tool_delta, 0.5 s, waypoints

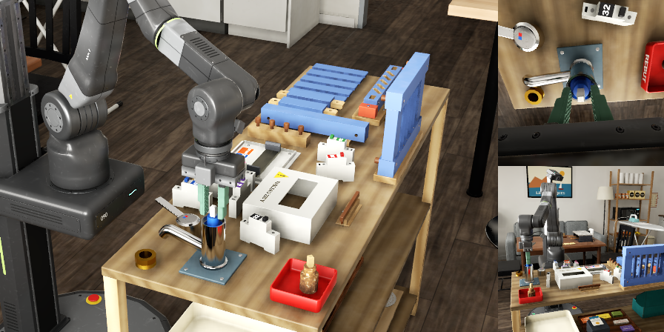R -54 795 1313, 0 100 1, 92 1 -40, 27. Base. Camera 1773, 1 47 88, 100 -2 0

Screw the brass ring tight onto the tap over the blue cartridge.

R474442470500500482529 B500500500
